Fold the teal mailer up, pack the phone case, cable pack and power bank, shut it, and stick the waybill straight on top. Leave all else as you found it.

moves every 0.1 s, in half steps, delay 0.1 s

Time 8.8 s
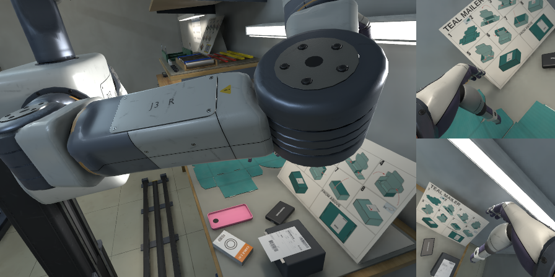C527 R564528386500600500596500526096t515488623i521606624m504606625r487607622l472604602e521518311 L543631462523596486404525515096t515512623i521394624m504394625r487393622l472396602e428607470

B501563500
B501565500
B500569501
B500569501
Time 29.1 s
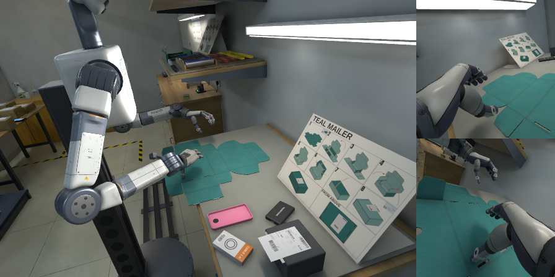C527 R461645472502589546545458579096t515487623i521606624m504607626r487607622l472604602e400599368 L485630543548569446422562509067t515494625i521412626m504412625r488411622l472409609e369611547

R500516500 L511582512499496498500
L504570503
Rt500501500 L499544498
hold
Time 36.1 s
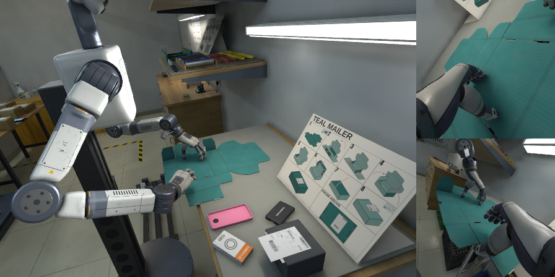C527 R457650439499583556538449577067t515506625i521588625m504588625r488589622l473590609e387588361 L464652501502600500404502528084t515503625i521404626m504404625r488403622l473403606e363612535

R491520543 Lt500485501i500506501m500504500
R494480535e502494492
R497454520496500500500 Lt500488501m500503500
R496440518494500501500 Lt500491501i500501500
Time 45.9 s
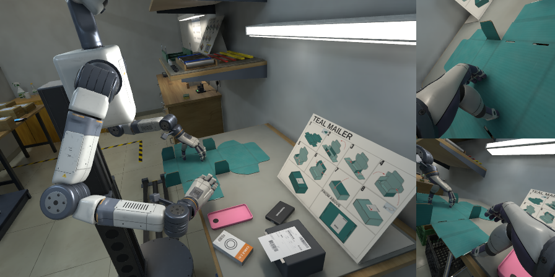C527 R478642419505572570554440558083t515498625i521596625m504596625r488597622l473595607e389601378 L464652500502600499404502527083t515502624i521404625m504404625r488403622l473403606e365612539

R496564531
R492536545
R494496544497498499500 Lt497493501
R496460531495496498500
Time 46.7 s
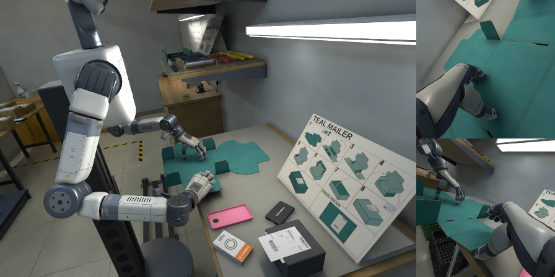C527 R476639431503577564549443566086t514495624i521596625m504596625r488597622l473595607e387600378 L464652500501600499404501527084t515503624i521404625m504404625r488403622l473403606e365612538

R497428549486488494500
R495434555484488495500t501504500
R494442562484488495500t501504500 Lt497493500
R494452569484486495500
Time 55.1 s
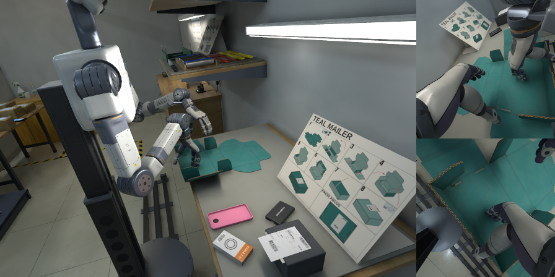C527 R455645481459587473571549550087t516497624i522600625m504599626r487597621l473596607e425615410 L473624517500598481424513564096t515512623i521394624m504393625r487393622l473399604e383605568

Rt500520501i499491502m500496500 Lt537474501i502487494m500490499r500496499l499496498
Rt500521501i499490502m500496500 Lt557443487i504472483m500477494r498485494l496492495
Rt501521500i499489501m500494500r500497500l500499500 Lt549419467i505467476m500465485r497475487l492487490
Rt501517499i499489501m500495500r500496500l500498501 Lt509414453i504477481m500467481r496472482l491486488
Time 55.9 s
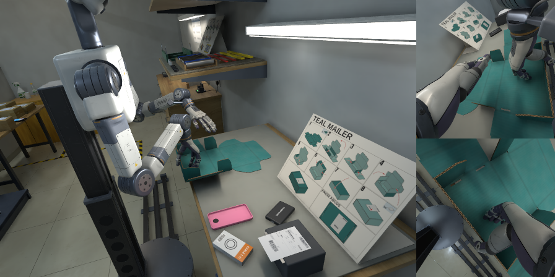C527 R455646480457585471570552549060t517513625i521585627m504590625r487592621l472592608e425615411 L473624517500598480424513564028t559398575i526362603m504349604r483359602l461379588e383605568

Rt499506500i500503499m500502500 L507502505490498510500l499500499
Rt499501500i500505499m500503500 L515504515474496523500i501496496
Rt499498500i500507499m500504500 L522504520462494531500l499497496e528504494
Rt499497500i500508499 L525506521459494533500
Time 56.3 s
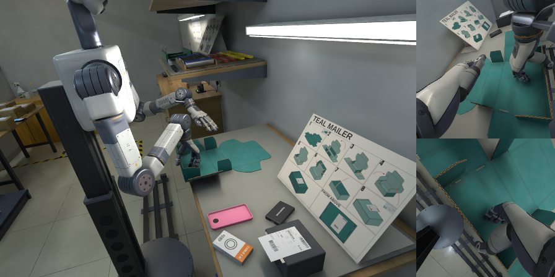C527 R455646480457585471570552549061t516511625i521585626m504589625r487591621l472592608e426615411 L475624519490595469422512561028t555396575i526360601m504347602r482355598l461381590e387605568

Rt499497501i500509500m500506501 L524506519457494534500i500497496
Rt499498501i500510500 L521506518459494533500i500497496
Rt499499500 L519506519460494535500
Ri500511499 L521508518460494535500
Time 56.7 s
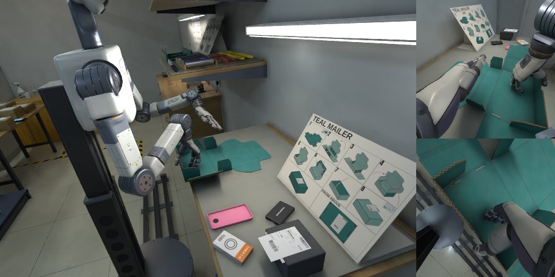C527 R455646480457585471570552549068t516504625i521585627m504589625r487591621l472592608e426615411 L478624522471576441417510554029t555396575i527358599m504347602r482355598l461380588e394605566

Rt499500500 L521510518460492535500i500498497
Rm500506500 L520510517461492534500
Rm500507500 L518512513462492536500
L519520506463490538500i501496496
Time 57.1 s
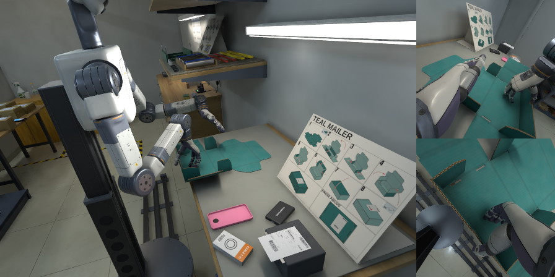C527 R455646480457585471570552549069t517502625i521585627m504589625r487591621l472592608e425615411 L481625525459546421412504548029t555396575i526358599m504346602r482355598l461379588e401606563

Rt498501500 L519530497469488539500
L516540487474486541500
L515544481478484543500i500501501
L515548476481484546500
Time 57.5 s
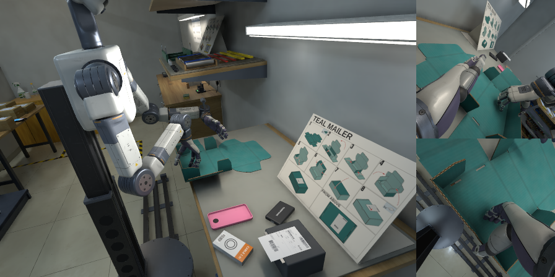C527 R455646480457585471570552549070t517502625i521585627m504589625r487591621l472592608e425615411 L484630523459514410409487540030t555396575i527355595m504346602r482355598l461379588e405607558

L500536479489488531500
L477516483497496511500
L465500489506504490500
L463494495510510476500
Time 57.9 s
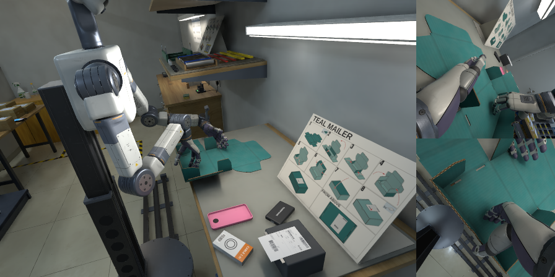C527 R455646480456585471570552549070t516502625i521584627m504589625r487591621l472592608e425615411 L483635519463502407410475535030t555396575i527357597m504346602r482355598l461378587e401609555

L463492495513514468500l499499498
L465494494513514468500
L465496494513512468500
L462498493513512468500l499499498
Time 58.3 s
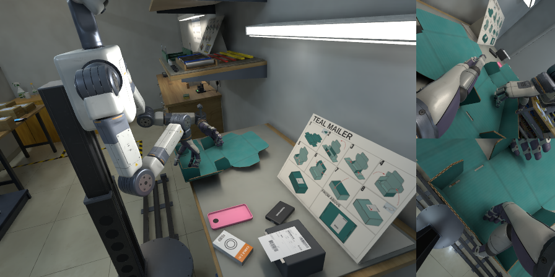C527 R455647480456585471570553549070t516501625i521583627m504589624r487591621l472592608e425615411 L476634518457519412410492542030t555396575i527357597m504346602r482355598l460377586e395609557

L460502494512512467500
L462506493512512467500l500500498
L463510495511510465500l500500497
L463514495511510465500l501500497
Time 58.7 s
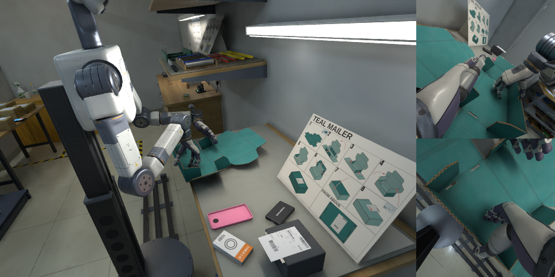C527 R455647480456585471570553549070t514501624i521583627m504588624r487591621l472592608e425615410 L468635517458538418413510549030t555396575i527357597m504346602r482355598l459377585e388610557

L465516494511510465500l501500498
L468518495511508465500l501501499
L468524495511508465500r500501500l501500500
L467526493511508465500
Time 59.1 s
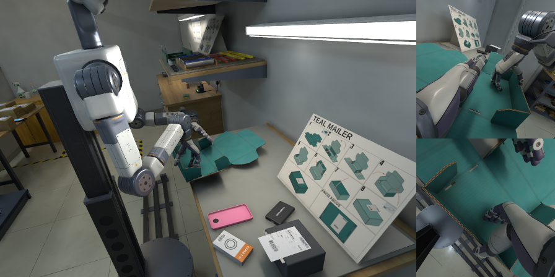C527 R455647480456585471570553549070t514500624i521583627m504588624r487591621l472592608e425615410 L462638517466554423421527555030t555396575i527357597m504346602r482355597l459376581e381610556

L468530492511508465500r500500499l501501502
L469534494509506466500r499500500l501502504
L471538493507506467500r500501501
L471542493507506467500l501503506
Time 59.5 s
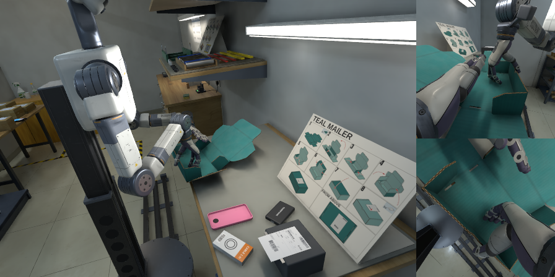C527 R455647480456585471570553549070t514501624i521583627m504588624r487591621l472592608e425615411 L457643516480568429433544561030t555396575i527357597m504346602r483355597l460373577e374610554

L473546492508504468500l501505508
L473552492507502471500r499501501l500506509
L480556492508502473500l499507510
L488558495509500475500r498500501l498507511
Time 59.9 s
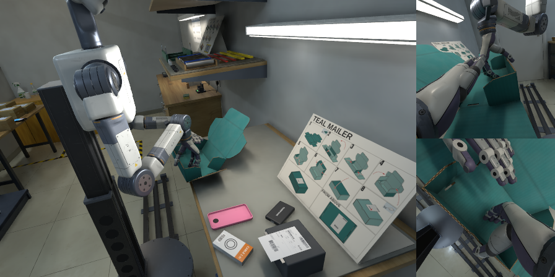C527 R455647480456585471570552549071t514501624i521584627m504589624r487591621l472592608e425615411 L453649514500575434450557565030t555396575i527357597m504346602r484357598l462371576e367610550

L497550499506498486500l498508512
Lr498499500
L504530507498498513500r499499498l497511514
Lr499498498l496513516
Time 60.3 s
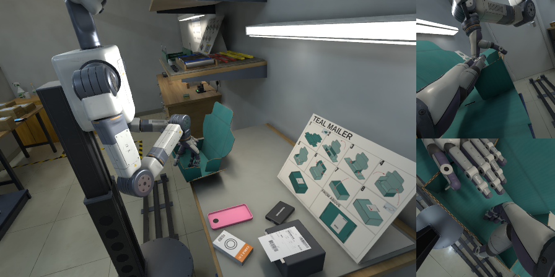C527 R455646480457585471570552549071t514501625i521585626m504590624r487591621l472592608e425615411 L453653513513578438461561569030t555396575i527357597m504346602r482355598l465370576e365610547

hold
L503528510r499500500l494512513
L499526507494494519500t501500499r500500499l493513514
L493522504493490522500l493513514
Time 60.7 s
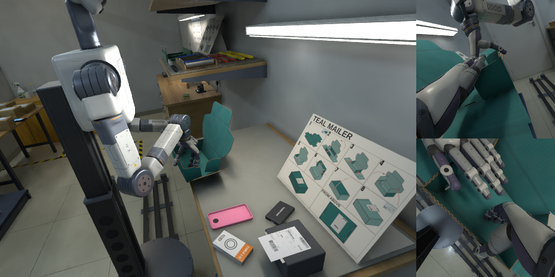C527 R455646480457585471570552549071t514501625i521585626m504590624r487591621l472592608e425615411 L453653513513578439461561569030t555396575i527357597m504346602r481354597l465374581e365610547

L488520502491488525500r500500499l492514514
L488520502491488525500l491514513
L488520504492488523500r500497497l490513511
L488522504494488519500t500500501l490512510
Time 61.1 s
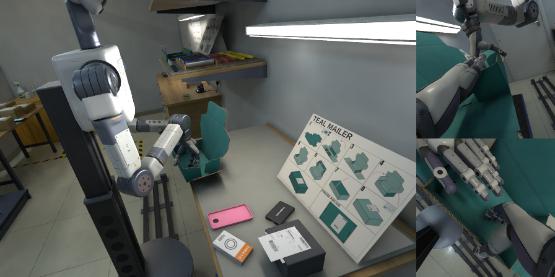C527 R455646480457585471570552549071t514501625i521585626m504590624r487591621l472592608e425615411 L449652512513577437455561565030t556396574i527357597m504346602r482357600l464378587e359609545

L488526504496490514500l489511508
L491532505499492507500
L499530507501494506500
Lt501500500
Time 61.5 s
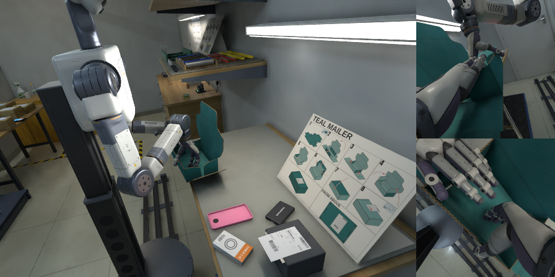C527 R455646480457585471570552549072t514501625i521585626m504590624r487591621l472592608e425615411 L446653511518577439453561563029t556396574i527357597m504346602r482354597l459383591e355608542

Ll493506504
Ll493505503
Lt499500501l493504503
L505522504t501501501l493504503
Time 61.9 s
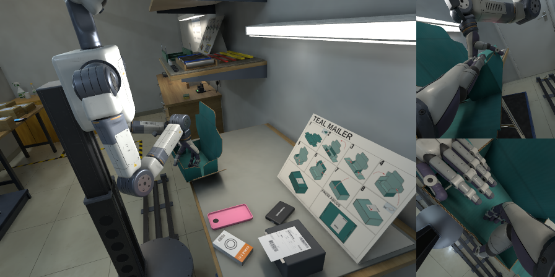C527 R455646480457585471570552549072t514501625i521585626m504590624r487591621l472592608e425615411 L446654511519578440452561564029t555395574i527357597m504346602r482354597l458381589e354608542

L502522504l494505503
R501500493499498507500t501501500i500512499r500501500l500501499e513498486 L502522504l494504503
R496476484507492512500t501498500i500513499m500508501r500504500l500504498e533492464 Lt502502502l495503502
R502460474519484519500t500495500i500510499m500506501r500507500l500507497e544484438 Lt502502502
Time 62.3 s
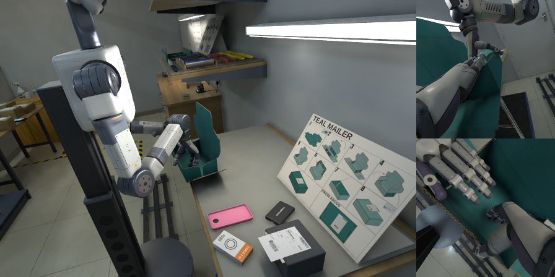C527 R454644478455585472567553552080t515501625i521595626m504596625r487593621l473591608e428615407 L445654511518577439452561563029t556395573i527357597m504346602r482354596l458380588e354608542

R513456468535478522500t500496500i500502499m500499500r500502500l500503499e529480423 Ll495503501
R521460464544476524500t500512500i500489500m500488500r500487500l500494502 Lt500502503l496503501
R525462462548476522500t500512500i500488500r500487500l500489503 Ll496503501
R528462458549476519500t500510500i500488500m500488500r500489500l500490501 L506522506497498511500t499502503l497502501
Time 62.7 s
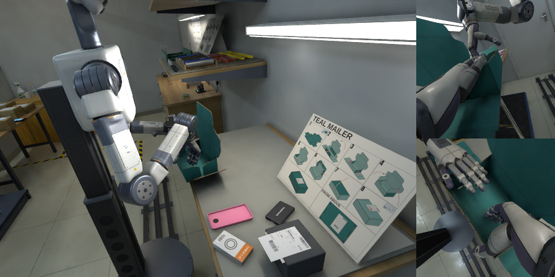C527 R456635471446583488549543576067t515507625i521588626m504588625r487586621l473588609e432610391 L445653511518577439452561563030t557396574i527357597m504346602r482354596l459379587e354608542

R532460454548472518500t500503500i500496500m500495500 Ll497502500
R540454443543468509500t500503500i500495500m500495500 Ll496502500
R549448434537464496500r500499500 Lt499501502l496502499
R553446424529462487500t500503500e527468452 Lt497500502l495501499
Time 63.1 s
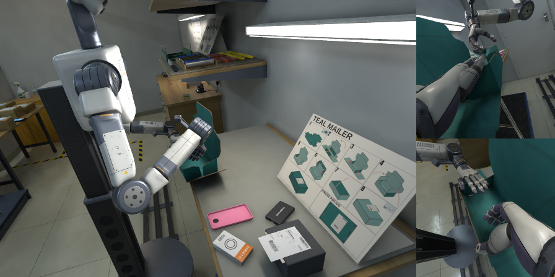C527 R462626461442581501530521593057t515510625i521582625m504582625r488581622l473583609e432606381 L445653511518577439451561563030t556397574i527357597m504346602r482354596l461378587e354608542

R555446421525460482500t500504500i500498500m500498500e529466457 Ll496501498
R554446419523460479500t500511499i500494499m500497499e529464457 Ll497500498
R553446417524460476500t500503500i500498500m500499500e531456452 L499520503t500501503l498499498
R553448420523462474500t500498500i500502500m500501500e532442440 Lt500501503l498502502
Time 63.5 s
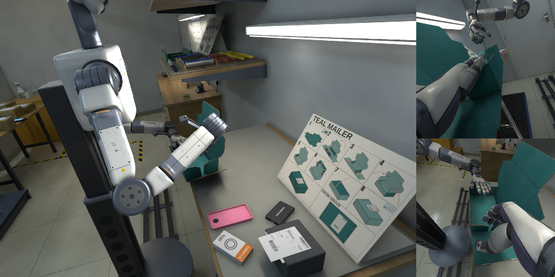C527 R474615444454589502503500600045t515518624i521577625m504578625r488581622l473583609e438599371 L446654512517577439450560562029t554396574i527357597m504346602r482354596l458376582e354608542

R554450419523462470500e527442445 Ll498503504
R552466427520468465500 Lt500502503l499504505
R545490444519476458500 Lt499502503l499504505
R538512461515484451500 Lt501502503l499504505
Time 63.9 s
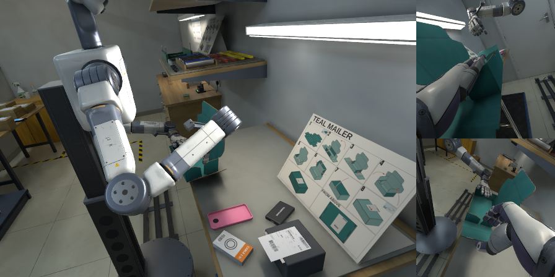C527 R486606427479597509475486596051t515514624i521580625m504580625r488581622l473583609e442587359 L446654511516577439450560562029t554396574i527357597m504346602r482354596l459376582e354608542

R535528472514490445500
R530538480513494443500 Ll498504505
R528544485512498442500 Lt501502503
R529548487512500442500 Lt502503503
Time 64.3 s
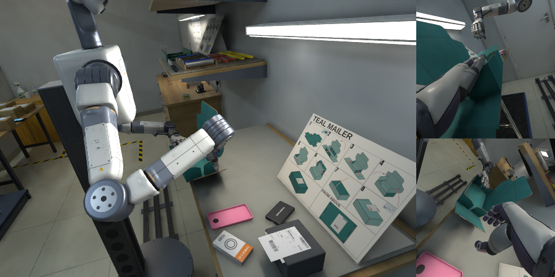C527 R494613422519596519465489593051t515514624i521580625m504580625r488581622l473583609e428590357 L446654511517577439450560562030t556396575i527357597m504346602r482354596l460377584e354608542

R529548487510500442500e411536529 Ll498502503
R528556492510500442500 Lt501502502
R522570499508500443500 Ll498503504
R512576510506502456500 Ll498505505
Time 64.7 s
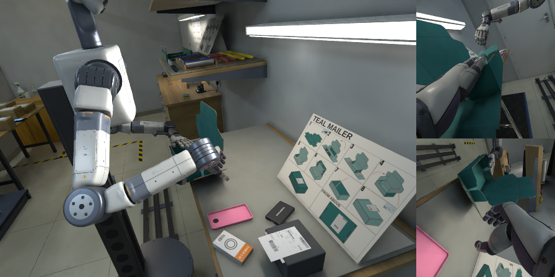C527 R500624420557578526462497592051t515514624i521580625m504580625r488581622l473583609e410598365 L446654511517577439450560562030t557397574i527357597m504346602r482354596l460376584e354608542

R500568521502502474500
R498546522499502489500 Ll497505505
R500522513
Lt499501503
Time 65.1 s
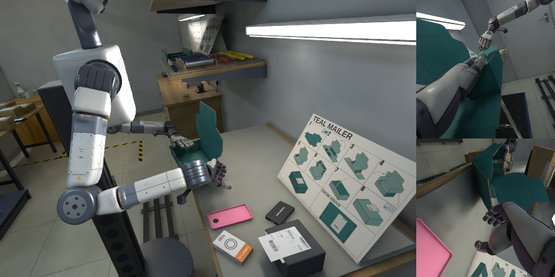C527 R500634423566571526463501593051t515514624i521580625m504580625r488581622l473583609e402601371 L446654511517577439450560562030t557397574i527357597m504346602r482354596l461378586e354608542

R503502501500500500500
Lt498501503l496503503
R504500503
Lt499501502
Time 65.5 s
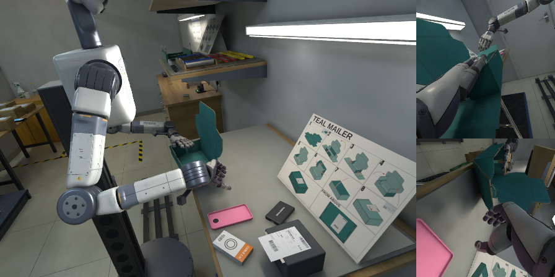C527 R500634423566570526463501593051t515514624i521580625m504580625r488581622l473583609e402601371 L446654511517577439450560562030t555396575i527357597m504346602r482354596l461377585e354608542

R499494516
R492484536
R486476550 Ll496503503
R484472551
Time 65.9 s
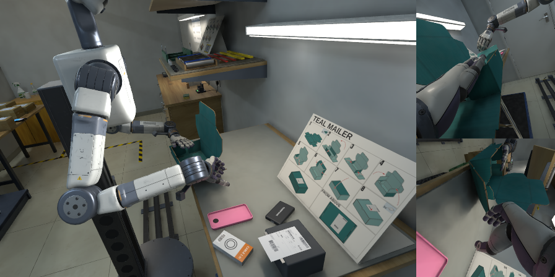C527 R498631429566570526463501593050t515514624i521578625m504579625r488581622l473583609e402601372 L446654511517577439450560562029t555396574i527357597m504346602r482354596l460377585e354608542

R482474555e496512518
R481476558i501505501m500503501e496514522
R481482562i501508501m501504501e497514524
R479486563i502508500m501504501e497514524
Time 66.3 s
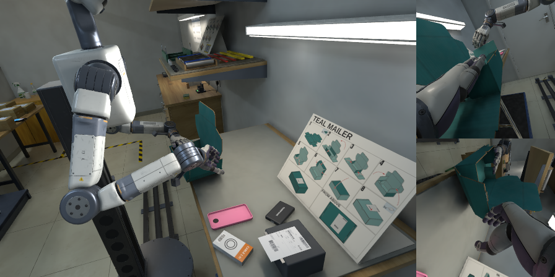C527 R495624437566570526463500593049t515514624i520576626m503579625r488581622l473583609e401603374 L446654511517577439450560562029t555396574i527357597m504346602r482354596l460377585e354608542

R479490563i501507500e496514527
R480492560e498514530
R482496559i501504500m502500500e495514534
R480504560e495516537
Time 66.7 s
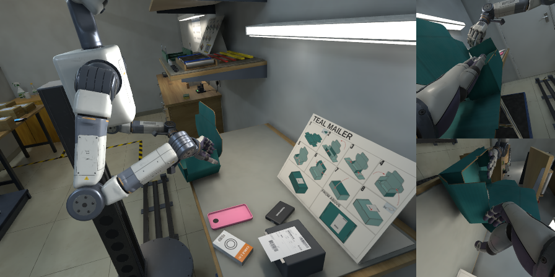C527 R489621451566570526463500593054t515514624i521583626m504583626r488581622l473583609e400606382 L445654511517577439450560562029t556396574i527357597m504346602r482354596l460377585e354608542

R480510560i500501500m502499500e491516539
R480510560i499497500m501499500e488514541
R481516558i499496500m500499500e485510540 Ll497504504
R483526554i500497500m499499500e483508536
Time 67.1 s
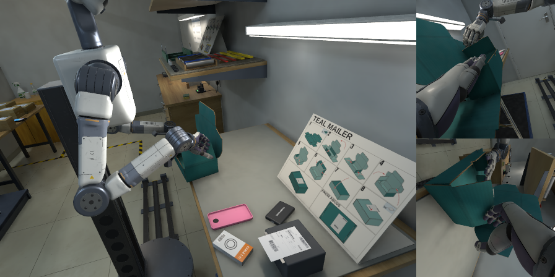C527 R485623463566570526463501593052t515514624i521580626m505581626r488581622l473583609e398609390 L446654511517577439450560562030t556396574i527357597m504346602r482354596l460377585e354608542

R487540543e481504528
R492550532i500503500e487500509 Ll497504503
R498558517i500504500e500494479
R502560504t500501500i500502500m500498500r500499500l500497500e508492468
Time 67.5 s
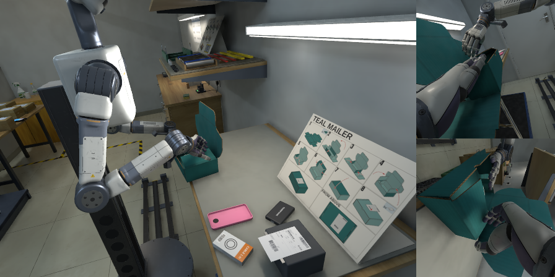C527 R482632470566570526463500593050t515514624i520577625m504581626r488581622l473583609e396609392 L445654511517577439450560562029t556396574i527357597m504346602r482354596l460379586e354608542

R503548501t500505500i501496500m500494500r500495500l500494500e504494482
R500526509l500494500e498500501
R501510511t500505500m500494500r500495500l500494500e499502507 Ll497502502
R503506505497500504500t500504500i501501500m500494500r500495500l500494500e505502504
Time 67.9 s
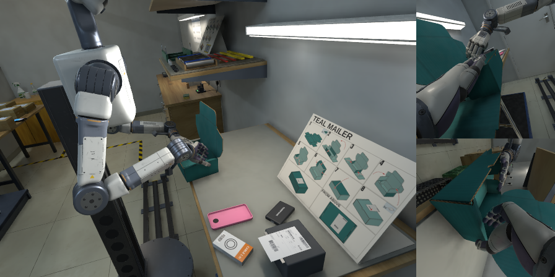C527 R482639470566570526463500593041t515518625i521574625m504574626r488576622l473576609e396609390 L446654511517577439450560562029t556396574i527357597m504346602r482354596l460378586e354608542

R505512497495500507500t499500500m500494500r500495500l500494500e509504504
R506524494491500509500t500499500m500494500r500495500l500495500e513506507
R507532496489500513500m500494500r500495500l500495500e516508512
R505530497487500514500m500494500r500495500l500495500 Ll497503503
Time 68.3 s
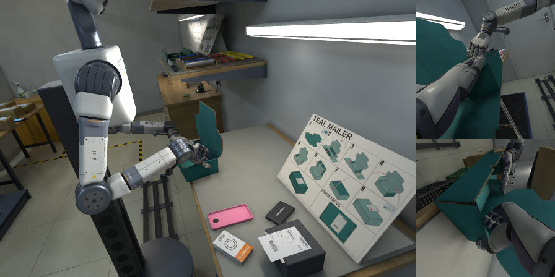C527 R482643470562575522463502593039t515518625i521576625m504567626r488570622l473569609e398610391 L445654511516577439450560562029t556396574i527357597m504346602r482354596l460378585e354608542

R507526496486500516500t501509499i500497500m500498499l500499500
R507524496486500516500 Lt499502503
R507520496488502516500m500499499
R506516494487502514500 Ll497503503
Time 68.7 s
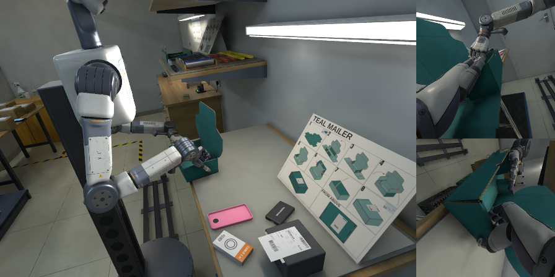C527 R482647468553583515463507593029t516526624i521573625m504566625r488566622l473568609e403612394 L446654511516577439450560562029t554396574i527357597m504346602r482354596l460378586e354608542

R507514496490502510500t500505499i500496499m500495499r500497500l500498500 Lt501502503
R505514497495500507500t500506499 Lt502502503
R505512497t500506499i500496500m500494499l500497500
R506510494t500506499i500497500r500499500 Lt497501503
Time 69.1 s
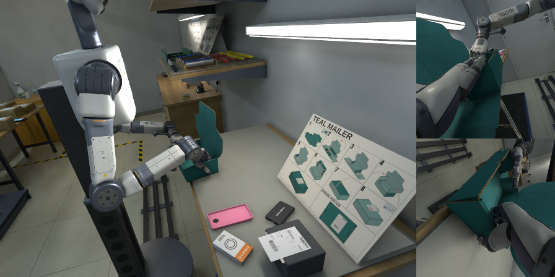C527 R482649468549587512463509592025t515529623i521570625m503566625r488564622l473566609e406612395 L445654512517577439450560562030t556396574i527357597m504346602r482354596l460378586e354608542

R506508494501500502500t501507499i500496500m501493499 Lt497501503
R508508494505500504500t501508498
R509508491507502505500t501508498i500495499m501492498 Lt497501503
R509506491510502506500t501509497 Lt498501502
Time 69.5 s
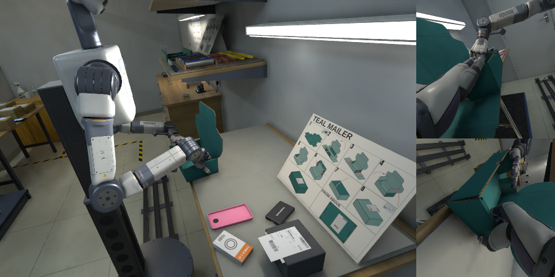C527 R482649468547587514462505593023t515530623i521570625m504567626r488563622l473565609e406612394 L445654512517577439450560562029t554396574i527357597m504346602r482354596l460378586e354608542

R509506491t502509497i499494498m500491497r500497499e496498497
Rt502510497i499493498m500490496 Lt498501502l497502503
R507506496500500500500i500492498 Lt499501503
Rt502511497m501489496
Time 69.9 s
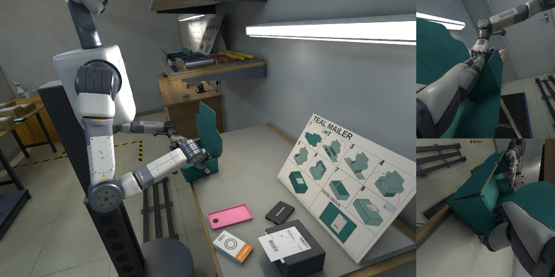C527 R482649467546587518462501593022t515532623i521570625m503566626r487563621l473565609e405612393 L445654512517577439450560562029t551395574i527357597m504346602r482354596l460376584e354608542

Rt503512496i500492498 Ll497504504
Rt503513496i499491498 Lt499501502
Rt503514496m501488496 Ll497504504
Lt497500502l496504504
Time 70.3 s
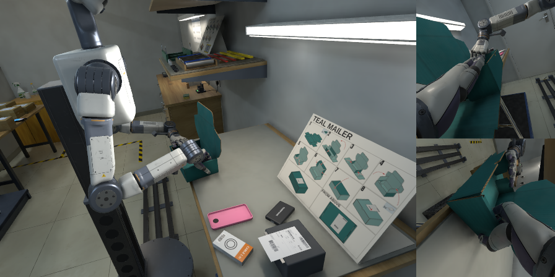C527 R482649467546587518462500593021t515532622i520569625m504566626r487563621l473565609e405612393 L445654512518577439451561562029t551395575i527357597m504346602r482354596l461377586e354608542

Rt503516495i500490498r500496499 Ll495503503
Rt503519494i500487497m501485496l500498500 Lt498500501
Rt503520493i500486497m501485495 Lt500501501
Ll496503502
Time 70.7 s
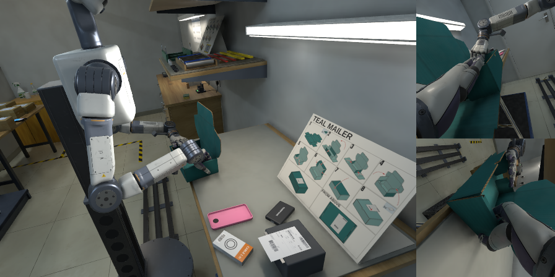C527 R482649467546587518462501593017t515533623i521567625m504564626r487562621l472563609e406612393 L445654511517577439451561562028t550394574i527357597m504346602r482354596l460377586e354608542

Rt504523491i500487496m500485494r501496499l500498500 Lt499501502l496503502
hold
R504504500t504524490i499488496m500486495r501496499l500498500
Rt504523490m501487495r500496499l500498500 Lt499501502l495502501
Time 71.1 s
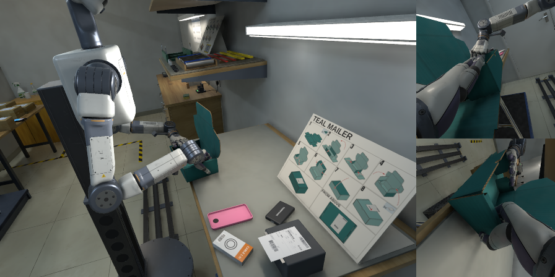C527 R483649466546587517463501593006t515538621i521559623m503558624r488559621l472561609e406612393 L445654511518577439451561563028t550394574i527357597m504346602r482354596l461378587e354608542

Rt504523490i499491497m501488495r500496499l500498500 Lt499501502
Rt505524489i500490496m501487495r500498499l500497500 Ll495502500
Rt504523490i500490497m501488496 Ll495501500
R500502509497500504500t502511496i500496499m501495498r500499500l500500501 Lt499501502l495501499
R498502517491500505500t500500499i500501500m500501500r500501500l500502500 Ll495501499
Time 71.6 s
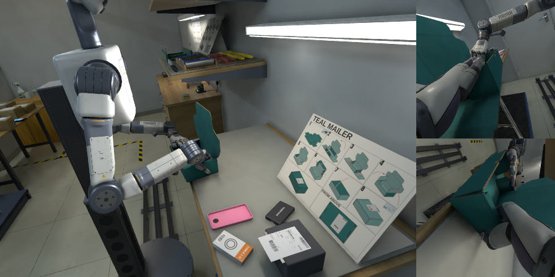C527 R482649466545588517462502593004t515538622i521557623m504557625r488558620l472558609e406612393 L445654511517577439451561563028t549394574i527357597m504346602r482354596l461378587e354608542

R497504520487502505500t500498500i500503500m500503499r500503500l500504500 Ll495501499
R497506520484502504500t500498499i500506500m500506499r500506500l500506499 Ll495501498
R499506514488500502500t501500499i500504500m500505500l500505500 Ll495501498
R501504511494500501500t501500500i500505502m500500501r500500501l500499500 Ll495500497
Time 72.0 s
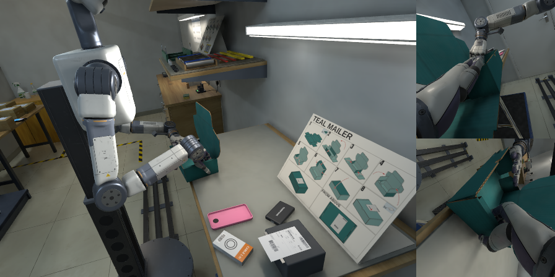C527 R482650468543590508463509593016t514530623i521561623m504561624r488562620l472563609e408613396 L445654511517577439450560562028t548394574i527357597m504346602r482354596l461377586e354608542

R503502505496500500500t501498502l500496500 Ll495499496
R504502503493500499500t501498502i500501502m500496501r500497501l500495500 Ll495499495
R504502500495500498500t501499501i500498501m500495500r500496500l500496500 Ll496499495
R506500499i500497500m500495500r500495500l500496500 Ll497499495
